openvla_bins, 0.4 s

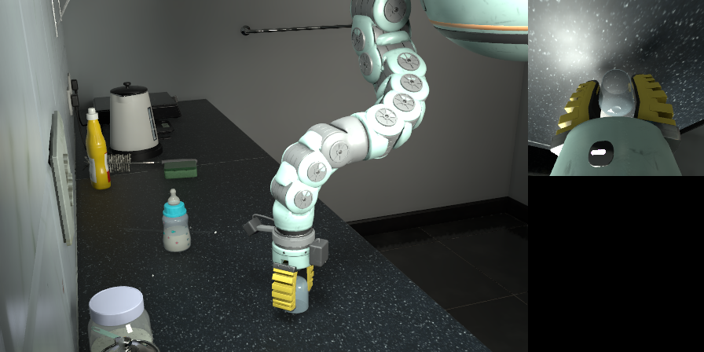R 50 200 973, 2 94 33, 46 -30 84, 42. Camera 552, -3 -94 -33

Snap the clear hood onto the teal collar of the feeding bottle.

100 71 132 119 128 131 113
